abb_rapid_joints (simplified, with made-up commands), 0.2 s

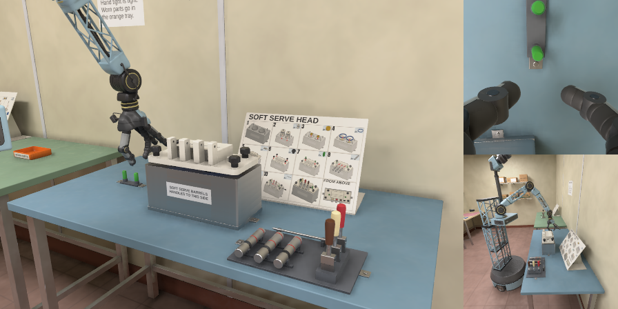R joints -44 55 -19 98 31 27 -10, 679 351 118, 9 2 -100, 96 26 10, 43, tips 0 -34 176, 30 124 157, 0 32 178, -30 125 157. Torso joints 608. Base. Camera 7 -876 486, 66 71 -26, 73 -68 -3
MoveAbsJ [-43.9,54.6,-18.9,98.3,31.3,26.6,-9.6], v10, fine, tool0;
g_MoveTo 42.8;
Set_thumb [0.0,-34.0,176.1];
Set_index [30.3,124.4,157.3];
Set_middle [0.0,32.1,177.9];
Set_ring [-30.3,124.6,157.2];
Set_torso [607.6];
Set_base [0.0,0.0,0.0];

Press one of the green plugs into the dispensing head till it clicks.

MoveAbsJ [-44.3,55.6,-17.7,97.5,31.2,25.3,-10.0], v150, fine, tool0;
g_MoveTo 42.9;
Set_thumb [0.0,-33.9,176.2];
Set_index [30.3,124.4,157.5];
Set_middle [0.0,33.1,177.8];
Set_ring [-30.3,124.5,157.3];
